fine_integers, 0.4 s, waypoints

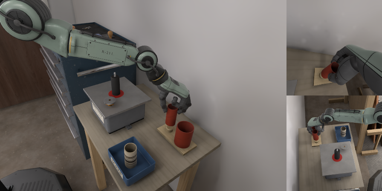R 825 -20 137, 0 0 -100, 99 -12 0, 36, tips 19 27 148, 31 82 150, 8 82 150, -13 52 67. Camera 588 -554 593, 17 81 -57, 98 -18 3
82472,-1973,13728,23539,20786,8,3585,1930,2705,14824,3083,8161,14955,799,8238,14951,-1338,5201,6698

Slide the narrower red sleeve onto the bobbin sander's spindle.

80877,-923,27306,21881,22559,-71,2087,2046,4203,14489,3004,7470,14816,776,7462,14722,-1335,5205,6689
